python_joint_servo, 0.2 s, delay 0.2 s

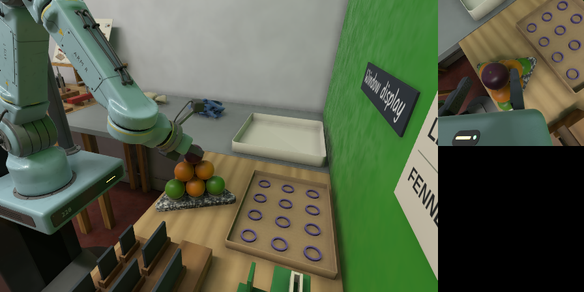R joints 9 24 1 118 -89 -56 -118, 555 68 147, 37 67 -64, 89 -45 5, 72. Torso joints 474. Base. Camera 773 -408 426, -29 85 -45, 94 33 2
arm.servo_j([0.154, 0.414, 0.012, 2.066, -1.557, -0.969, -2.062])
arm.gripper.move(0.072)
torso.move(0.474)
base.move(0.000, 0.000, 0.000)

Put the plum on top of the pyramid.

arm.servo_j([0.181, 0.276, -0.011, 2.018, -1.689, -1.087, -1.813])
